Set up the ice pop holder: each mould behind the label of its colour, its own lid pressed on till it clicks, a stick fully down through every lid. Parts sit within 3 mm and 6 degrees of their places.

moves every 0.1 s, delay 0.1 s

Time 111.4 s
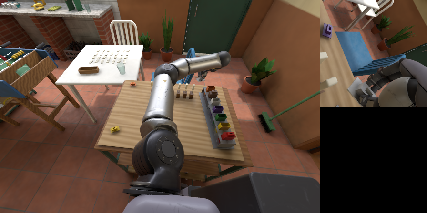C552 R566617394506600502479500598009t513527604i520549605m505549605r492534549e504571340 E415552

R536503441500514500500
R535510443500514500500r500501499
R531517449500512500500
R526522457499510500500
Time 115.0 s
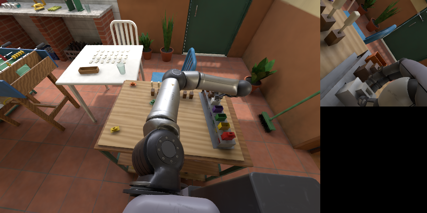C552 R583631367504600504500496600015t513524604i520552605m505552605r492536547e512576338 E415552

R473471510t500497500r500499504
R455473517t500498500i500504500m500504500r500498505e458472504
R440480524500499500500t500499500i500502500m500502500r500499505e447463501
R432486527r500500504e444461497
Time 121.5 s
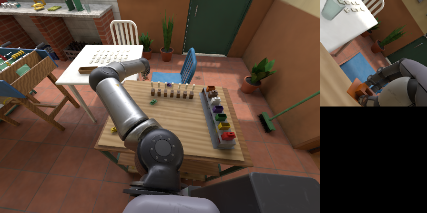C552 R479631417501599513503487599009t512527605i520548606m505549605r492535548e454562324 E415552

R569479481511504497500
R569480482510500498500
R570481483508497498500
R571481483506493499500
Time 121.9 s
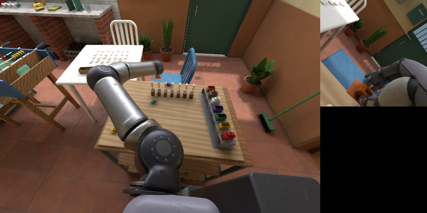C552 R501625411504597524507476597009t512527605i520548606m505549605r492536547e456564325 E415552

R571482484503492499500
R571483485499491500500
R571485485496491500500
R571486486493492500500
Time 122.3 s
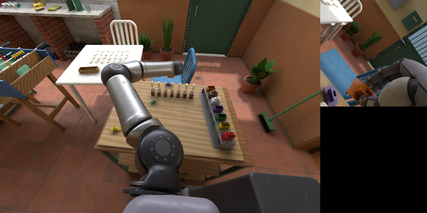C552 R523620407502596527499473596009t512527605i520548606m505549605r492536547e468565333 E415552

R572488486491494500500
R572489485489497500500
R572491485488500500500
R571493485488503500500
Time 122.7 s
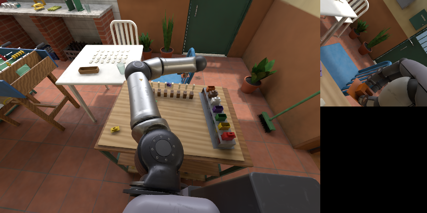C552 R545616403501598517493483598009t512527605i520548606m505549605r492536547e486569339 E415552

R571497484488504500500
R570502484490505500500
R568509484492505500500
R560518486495505500500
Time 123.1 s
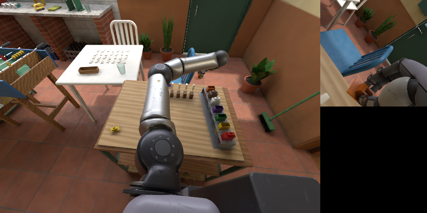C552 R567616398501600505496495600009t512527605i520548606m505549605r492536547e507573339 E415552

R550525488497503500500
R533528491
R519527494499501500500
R508519497
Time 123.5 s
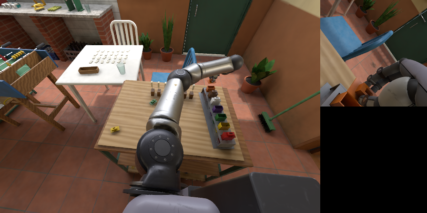C552 R582623395500600501500499600009t512527605i520548606m505549605r492536547e520577336 E415552

hold
hold
hold
hold
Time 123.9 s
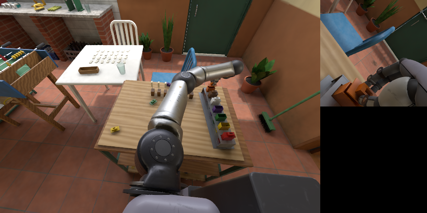C552 R584627394500600500500500600009t512527605i520548606m505549605r492536547e521578336 E415552

hold
hold
R498499499
R497499499
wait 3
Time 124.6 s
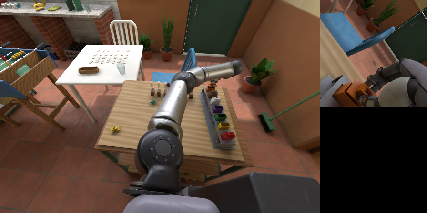C552 R583627394501600500500500600009t512527605i520548606m505549605r492536547e521578336 E415552

hold
R499502500501502501500
R499505500502504502500
R499507500
R500507500501503501500
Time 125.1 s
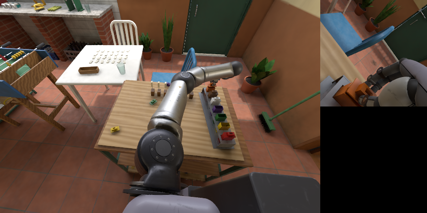C552 R583629395499600502503498600009t512527605i520548606m505549605r492536547e521578336 E415552

R499506499
R499507499
R499507499
R499507499
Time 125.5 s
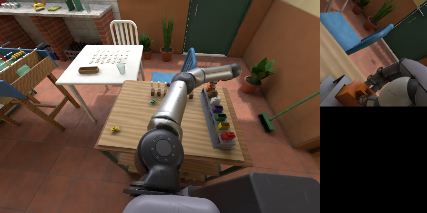C552 R583631395499600502504498600009t512527605i520548606m505549605r492536547e521578336 E415552

R499506499
R499507499
hold
hold
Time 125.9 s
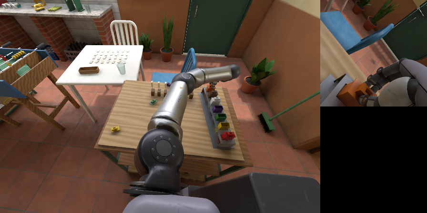C552 R584632395499600502504498600009t512527605i520548606m505549605r492536547e521579336 E415552

R499504500
R499501500
hold
R499500499
hold
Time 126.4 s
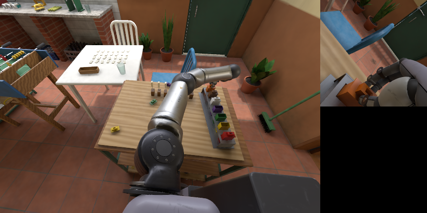C552 R584632395499600502504498600009t512527605i520548606m505549605r492536547e521579336 E415552

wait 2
Rt502509497i499494498m500496498
R499499499t500499500i500499500m500499500
Rt500498500i500502500m500501500
R498497499t500498500i500503500m500503500
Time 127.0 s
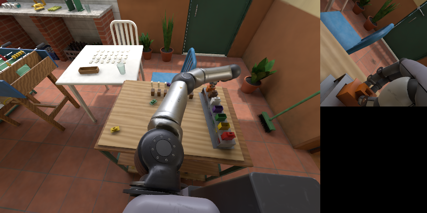C552 R584632395499600502504498600012t512525605i520549606m505550605r492536547e521578336 E415552

R497486500t500497500i500504500m500504500
R492475501500501500500t500494500i500508500m500507500r500499502
R476467506499504500500t500497500r500499504
R458466510498506500500i500504500m500503500r500499505
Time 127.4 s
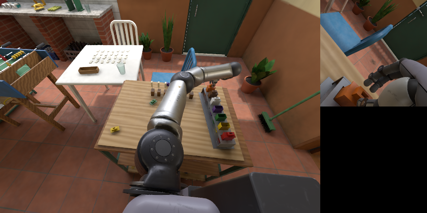C552 R581626395499600502506498600023t512520605i520556606m505556605r492535549e518577337 E415552

R441473513496509500500t501500500i500502500m500502500r500499505
R431481512494511500500r500499504
R427492511494513501500r500499503
R426499512494514501500r500500502e434483497
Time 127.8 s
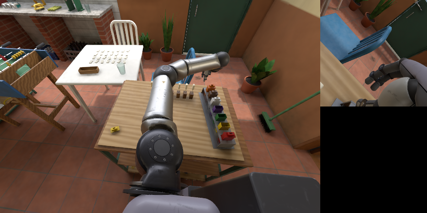C552 R563620399498600497516503599025t513520605i520558606m505558605r492534554e498572340 E415552

R428507518496515500500e440487493
R430512524498516500500
R435518531501517499500
R438523537503517498500
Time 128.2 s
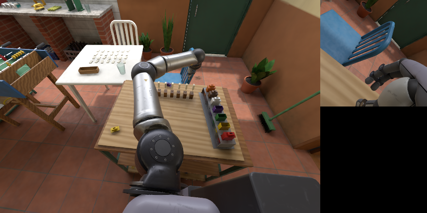C552 R541623406497600494533506594025t513520605i520558606m505558605r492534555e481569338 E415552

R442528539504517497500
R445533538505516497500
R451537533504514498500
R457540526504510499500
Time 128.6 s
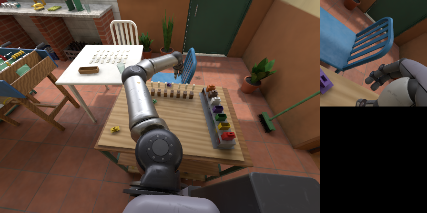C552 R524633418499600498549502587025t513520605i520558606m505558605r492534555e475573336 E415552

R470538517502507499500
R481533510502505500500
R491522504501503500500
R496512501
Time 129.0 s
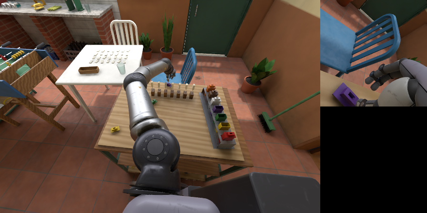C552 R517644423500600500555500584025t513520605i520558606m505558605r492534555e476580336 E415552

hold
hold
hold
hold
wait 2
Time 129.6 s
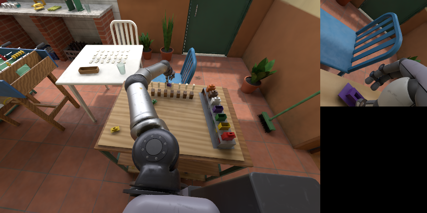C552 R516645423500600500555500584025t513520605i520558606m505558605r492534555e476581336 E415552

hold
R500499498
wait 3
R500507499e503508500
R500514498
R500519498
R500518498t500505500i500494500m501496500
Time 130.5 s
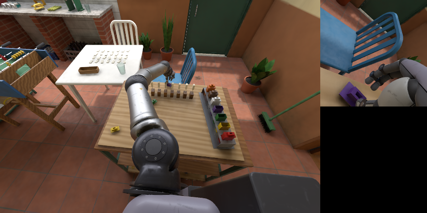C552 R516648423500600500555500584025t513520605i520558606m505558605r492534555e477583336 E415552

R500513499t500506500m501495500
R500508499i500493500m500495500
R500504499t500505500i500493500m500495500
Rt500505500i500493500m500495500
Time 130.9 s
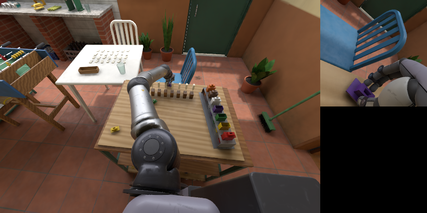C552 R516652423500600500555500584014t513526605i520551606m505553605r492534555e478585336 E415552

Rt500501500i499497499m500495500
Rt500505498i499496498m500498499
Rt501512496i498494498m499496498r500500498
R499498498t502519494i498491497m499494497
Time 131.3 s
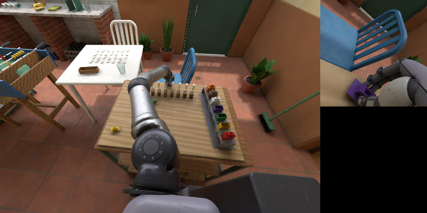C552 R516653423500600500555500584011t513526605i520549606m506550605r492534555e478585336 E415552

R500487498500499500500t502519493i498490496m499493496r500500497
R501474497500498500500
R504456495500497500500i498489496r500500498
R508443490500495500500r500500498e484471496
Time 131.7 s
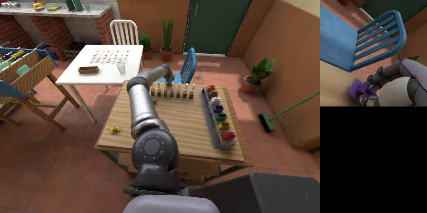C552 R516648423500600500554500584009t512528604i520549606m505550605r492534552e476581336 E415552

R515437482500493500500
R523438475500491500500r500500498
R531445466500490500500
R538454459500489500500r500501498
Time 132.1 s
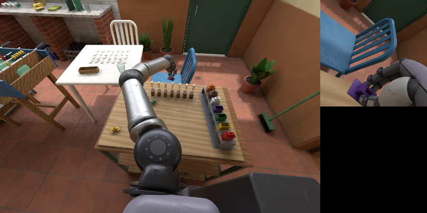C552 R521631418500600500547500588009t512528604i520549606m505550605r492534550e471571335 E415552

R543465453500489500500
R547474450500489500500e508484501
R549483448500489500500m500493497r500501499e512491503
R550489447500488499500
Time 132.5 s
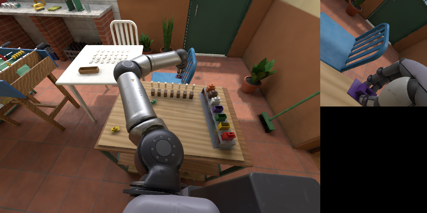C552 R535620404500600500537500593009t512528604i520549606m505550605r492535548e472564334 E415552

R550494446500488499500
R551497446500488500500
R551499445500489500500
R551500445500489500500
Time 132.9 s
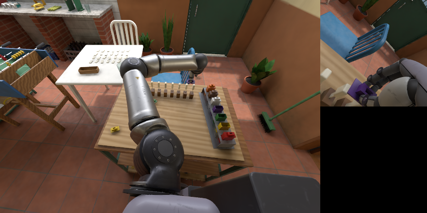C552 R550618387500600500525500597009t512528604i520549606m505550605r492536548e481564337 E415552

R550501445500489500500
R550502446500489500500
R550504446500489500500
R549507447500490500500
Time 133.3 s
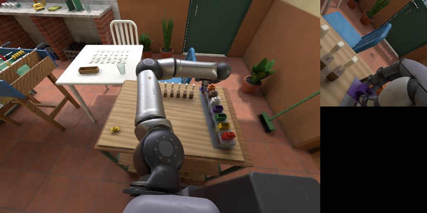C552 R566618371500600500513500599009t512528604i520549606m505550605r492536548e495568340 E415552

R545512451500491500500
R539516457500493499500
R528520468
R517521479500497500500
